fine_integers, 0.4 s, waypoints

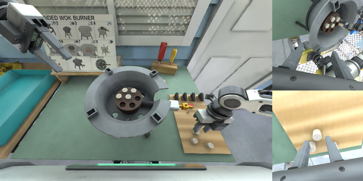R 231 -299 53, -21 0 -98, -1 -100 0, 36. L 349 225 334, -33 -59 -74, 0 -78 63, 62. Base. Head 0 52. Camera 115 0 495, 62 0 -79, 0 -100 0
23083,-29914,5286,-31207,223,3298,3569,34934,22505,33360,24352,-1431,-4171,6224,0,0,0,4,9082

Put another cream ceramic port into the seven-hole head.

22991,-29878,2832,-31206,227,3295,3569,34939,22507,33347,24352,-1430,-4173,6224,4,8,4,24,9063
